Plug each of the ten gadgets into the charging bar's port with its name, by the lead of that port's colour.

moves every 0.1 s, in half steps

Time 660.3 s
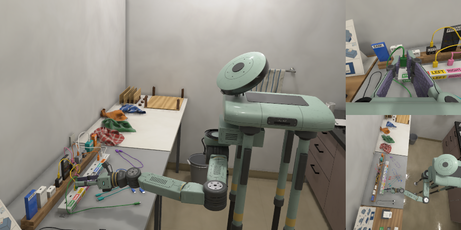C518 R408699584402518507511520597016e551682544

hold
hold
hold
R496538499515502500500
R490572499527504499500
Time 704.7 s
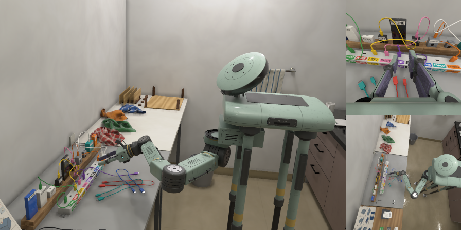C518 R421701646412548501501500600025e509676560

R536468529500486463500
R536478529502486463500
R537486529502486463500
R537492529502486463500
R537498529504486464500
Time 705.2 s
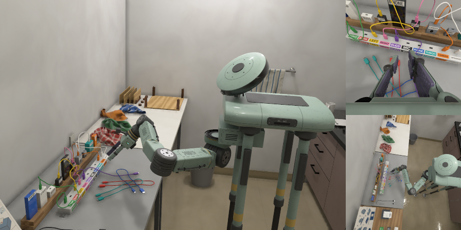C518 R431697653434575492488500599025e499664571

R537504529506486464500
R537508529506486464500
R539510530506486464500e475482537
R539512532508486465500e484468533
R537514529508486465500e484482529
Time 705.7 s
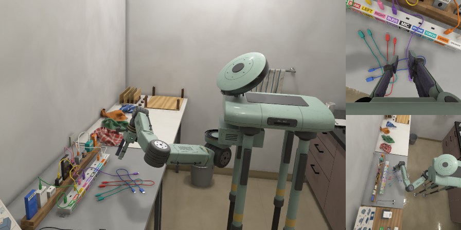C518 R441699661460591490476500597025e492659582

R538514527510486465500e485494525
R538518527510486465500e490486520
R536518527512486466500e491494516
R536516527514486466500e487512515
R533520524513486468500
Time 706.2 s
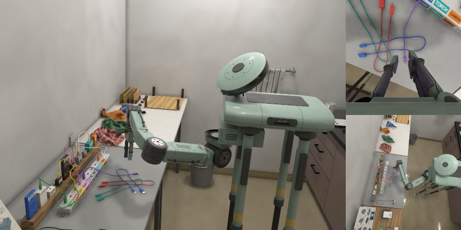C518 R451703668492600497463500593025e488658587

R529520521513486470500
R524518517511488474500
R518514511510490480500
R509508507505494489500
hold
